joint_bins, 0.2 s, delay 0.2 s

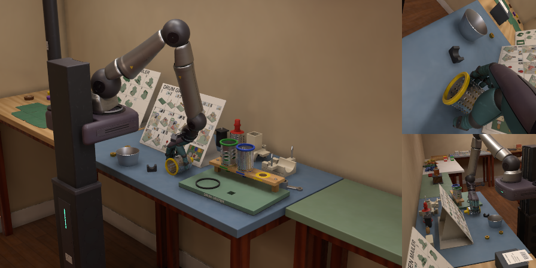R joints 63 55 13 116 22 40 -169, 281 -155 920, 12 0 -99, -6 100 0, 78, tips 15 0 125, 21 93 126, 4 93 126, -13 93 121, -28 95 107. Torso joints 850. Base. Camera -1103 -1706 1759, 66 68 -32, 72 -70 0

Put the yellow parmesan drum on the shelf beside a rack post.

128 128 128 128 127 128 129 204 128 128 128 128 127 128 128 127 128 128 126 127 128 127 128 128 128 128 128
